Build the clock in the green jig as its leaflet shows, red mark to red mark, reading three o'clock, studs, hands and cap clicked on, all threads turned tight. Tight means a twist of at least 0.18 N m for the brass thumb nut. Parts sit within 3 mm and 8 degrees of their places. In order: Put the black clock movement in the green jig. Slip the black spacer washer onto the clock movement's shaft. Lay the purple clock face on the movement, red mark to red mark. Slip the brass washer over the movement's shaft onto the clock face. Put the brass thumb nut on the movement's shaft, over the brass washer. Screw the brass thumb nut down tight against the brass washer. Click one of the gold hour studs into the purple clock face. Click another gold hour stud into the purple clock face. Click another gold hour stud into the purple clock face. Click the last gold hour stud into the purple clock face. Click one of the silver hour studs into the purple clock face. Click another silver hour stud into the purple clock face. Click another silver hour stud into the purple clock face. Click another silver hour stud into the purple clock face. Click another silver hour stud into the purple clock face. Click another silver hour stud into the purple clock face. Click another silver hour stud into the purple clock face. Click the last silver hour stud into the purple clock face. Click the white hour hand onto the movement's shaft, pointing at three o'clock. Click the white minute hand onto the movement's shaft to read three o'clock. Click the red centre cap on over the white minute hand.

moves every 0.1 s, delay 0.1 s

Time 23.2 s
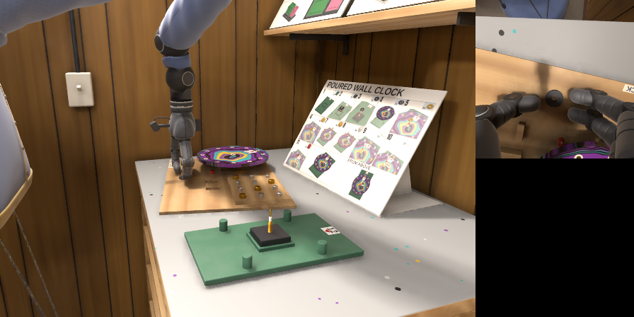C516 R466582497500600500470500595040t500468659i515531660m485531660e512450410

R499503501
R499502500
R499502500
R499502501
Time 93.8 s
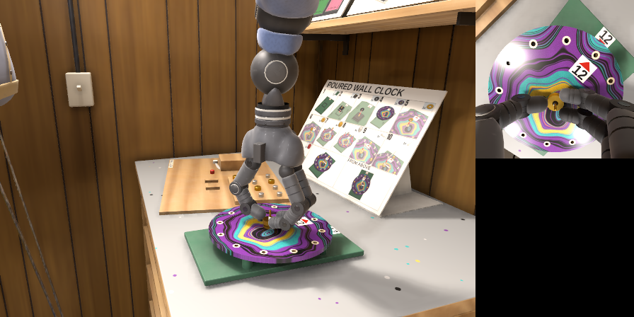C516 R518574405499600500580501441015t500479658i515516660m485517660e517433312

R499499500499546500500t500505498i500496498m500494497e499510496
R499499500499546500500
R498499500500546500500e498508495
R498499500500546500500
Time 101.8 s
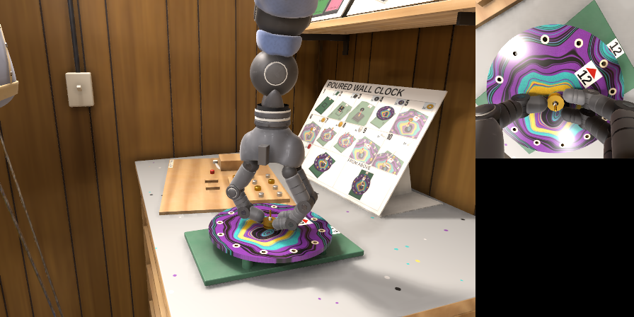C516 R518574405499600500593501463018t500479658i515520660m485520660e518429314

R499498500499505500500i500499500m500495500
R499498501499509500500i500501500m500495500
R499499501500517500500i500499500m500500499
R499499500500525499500t500503499i500498499m500499499
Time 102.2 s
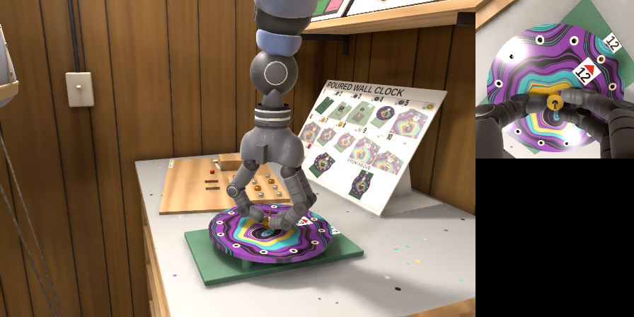C516 R518574405499600500588501452017t500477658i515518660m485516661e518429315

R499499500500535499500t500505498i500496498m500498498
R499499501500544500500t500506498i500495498m500496498
R499499501500548500500e499510495
R499499500500548500500t500505499m500496499
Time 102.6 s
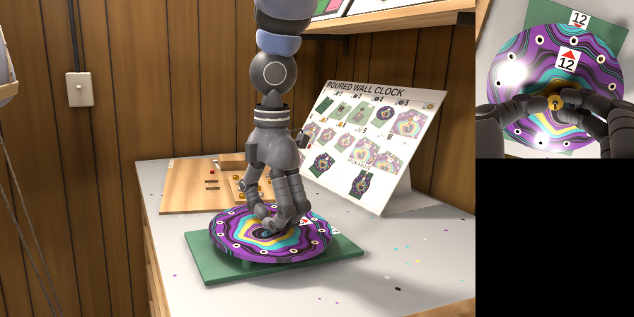C516 R518574405500600500547500412014t500480658i515516659m485515659e517433312

R498500500500548500500i500495498e498509494
R498500500500548500500
R498500500500548500500m500496498
R498500500500547500500
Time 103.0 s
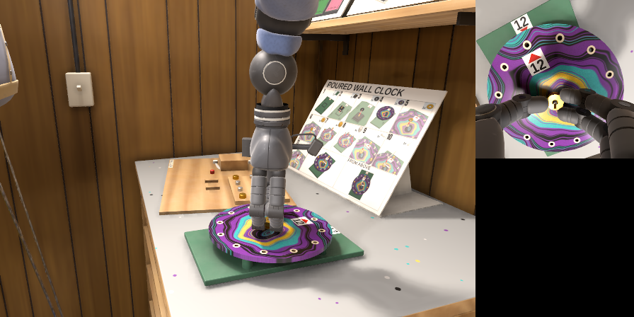C516 R518574405500600500476500403013t500480658i515516660m485515660e517437310

R498500500500546500500
R498500500500546500500
R498500500500546500500
R498500500500545501500e500503499
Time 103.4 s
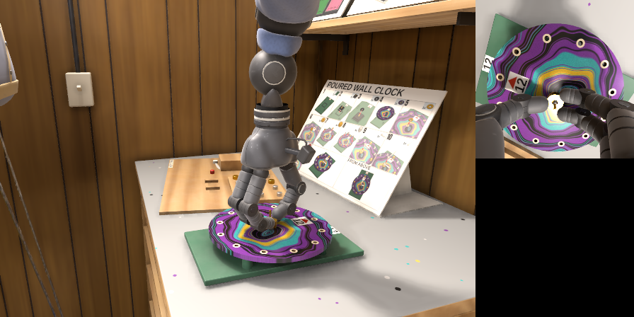C516 R518574405500600500418501443013t500480658i515516660m485515660e516442308

R498500500500545501500
R498500500500546500500
R497500499500546500500e498507497
R497500499500546500500
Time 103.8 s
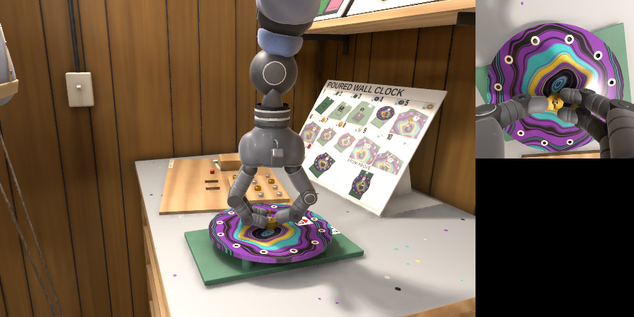C516 R518574405500600501400500510013t500480658i515516660m485515660e515444307

R498500500500546500500
R497500500500546501500
R497500500500546501500e499506499
R497501500500546500500
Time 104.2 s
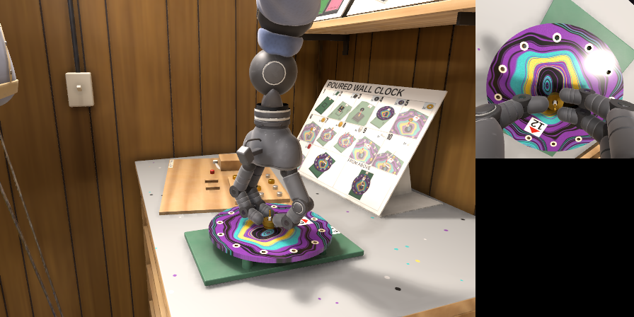C516 R518574405500600500431500572013t500480658i515516660m485515660e515447306

R497500500500546500500
R497500500500546501500
R497501500500545501500e498508498
R497501500500545500500
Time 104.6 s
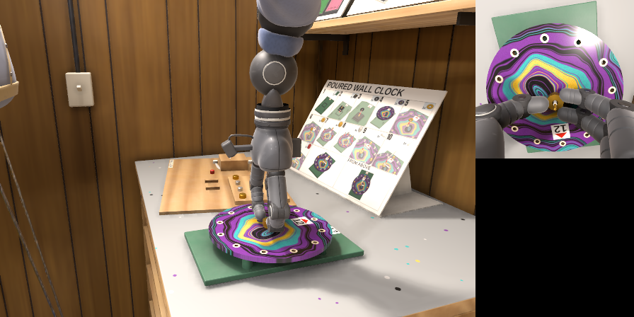C516 R518574405500600500495500600013t500480658i515516660m485515660e514450305

R497501501500546500500e498508497
R497500500500546500500
R497500500500546500500e498508498
R498501501500546500500
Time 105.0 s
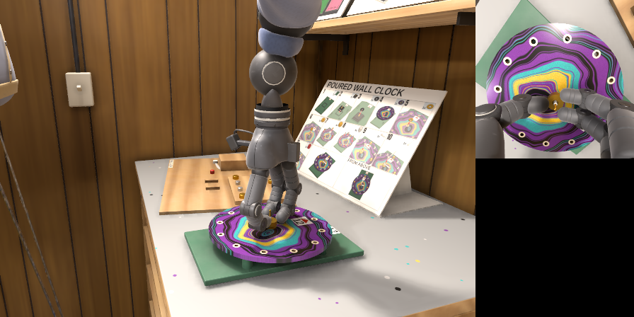C516 R518574405500600500561500579013t500480658i515517660m485515660e514452304

R498501501500539500500m500494497e501496502
R498500501500530500500e503486504
R498500501500518500500
R498500501500507500500
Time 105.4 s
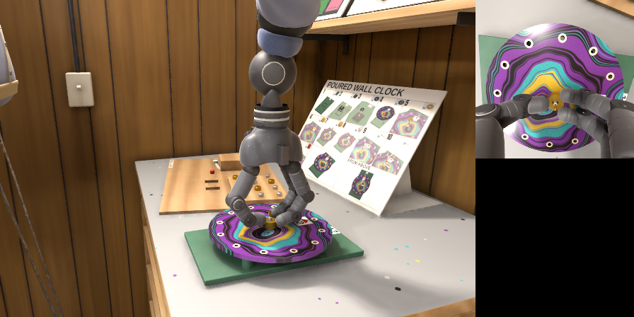C516 R518574405500600500593500537013t500480658i515517660m485515660e514450305

hold
hold
R499499501500500500500
hold
hold
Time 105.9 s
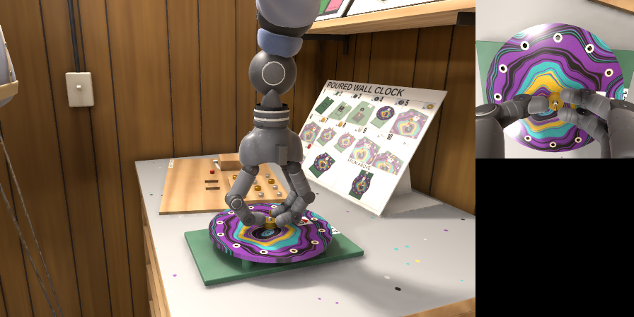C516 R518574405500600500594500533013t500480658i515517660m485515660e514450305

hold
R499499501500500500500
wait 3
R498499501500498500500t500503499i500496498m500495497
R498500501500496500500t500501500i500498500m500498499
R498500500500488500500t500499500i500501500m500501500
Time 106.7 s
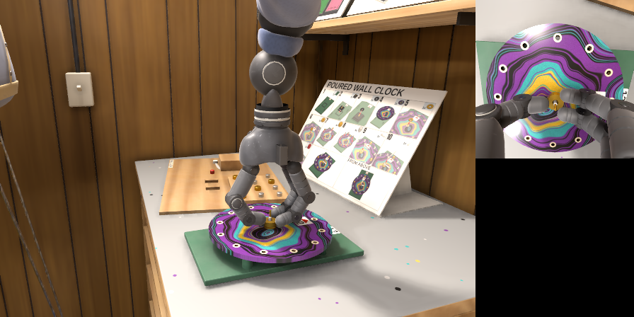C516 R518574405500600500594500534013t500480658i515517660m485515660e514450305

R498500500500479500500t500498500i500502500m500502500
R498500501499468500500t500497500i500503500m500504500
R499500501499458500500t500496500i500504500m500505500e502493502
R499499501500454500500
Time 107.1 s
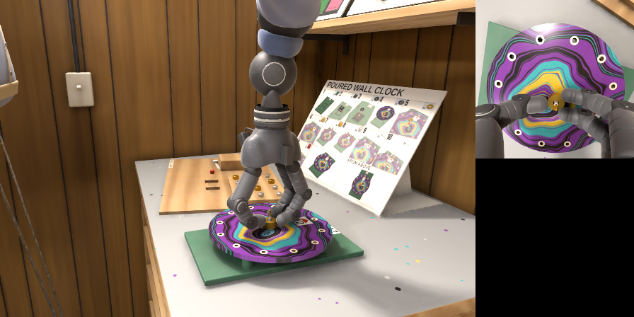C516 R518574405500600500579500561017t500478658i515519660m485517660e515450305

R498498500500453500500t500499500i500503500m500503500
R499498500500453499500m500502500e500494499
R499499500500454499500m500502500
R499499501500454500500
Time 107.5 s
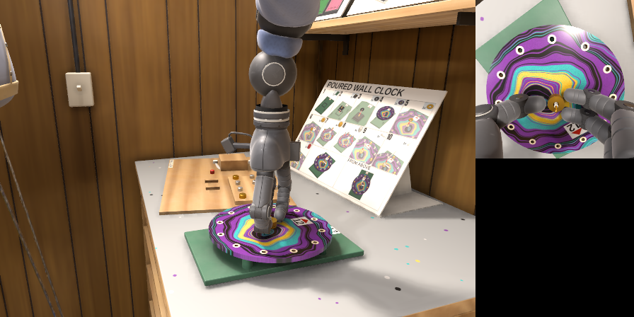C516 R518574405500600500519500598023t500476658i515522660m485521660e515446306

R499498501500454500500e501492501
R499499500500454500500
R499498501500453500500
R499499501500453499500e501494503
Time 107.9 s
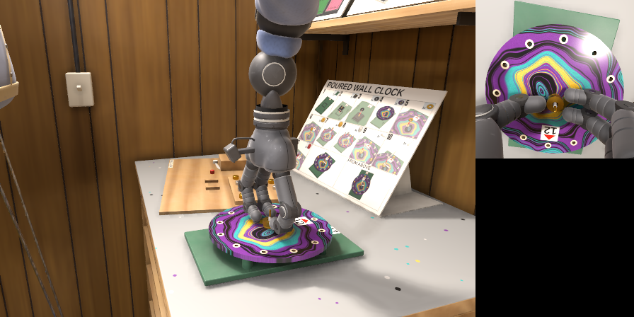C516 R518575405500600500450500587024t500476658i515523660m485523660e516443307

R499498501500454499500
R499498501500454500500
R499499501500454500500e501492503
R499499501500454499500
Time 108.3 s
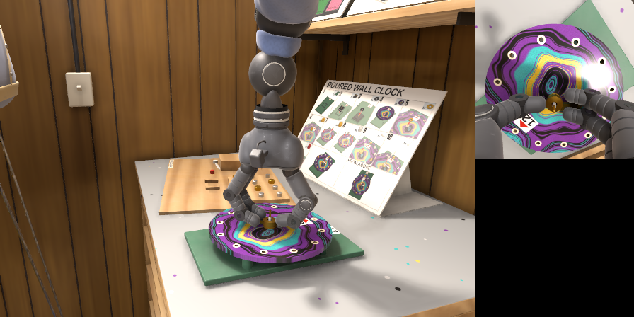C516 R518575405500600500405500532024t500476658i515523660m485523660e516441308

R499498501500453499500t500500501
R498499500500453500500e500495501
R498499500500454500500
R499498500500454500500e501491504
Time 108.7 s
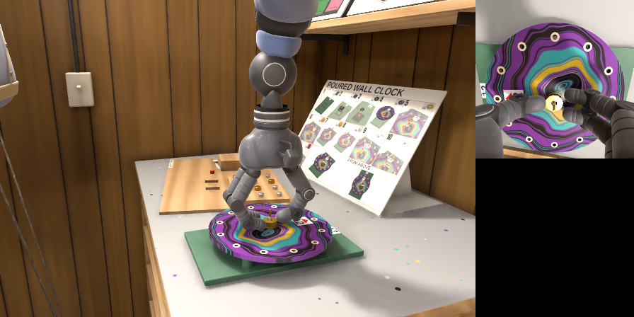C516 R518575405500600500408500462024t500476659i515523660m485523660e517437310

R499498501500453499500
R499499501500453499500t500501499
R499499501500454500500
R499498501500454500500e501491505
